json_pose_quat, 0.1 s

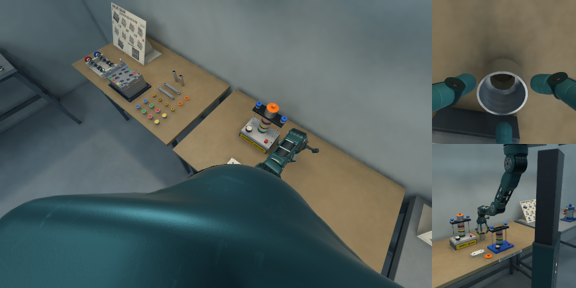R 541 -251 83, 0 0 -100, -74 68 0, 64, tips 0 -41 152, 34 20 152, -34 20 152. Base. Camera 90 18 893, 43 13 -89, 29 -96 0
{"arm": {"position": [0.541, -0.251, 0.083], "rotation": [0.000, 0.403, -0.915, -0.001], "gripper": 0.064, "thumb": [0.000, -0.041, 0.152], "index": [0.034, 0.020, 0.152], "middle": [-0.034, 0.020, 0.152]}, "base": [0.000, 0.000, 0.000]}

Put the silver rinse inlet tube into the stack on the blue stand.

{"arm": {"position": [0.541, -0.251, 0.061], "rotation": [-0.001, 0.403, -0.915, 0.000], "gripper": 0.067, "thumb": [0.000, -0.042, 0.152], "index": [0.037, 0.022, 0.153], "middle": [-0.037, 0.022, 0.153]}}
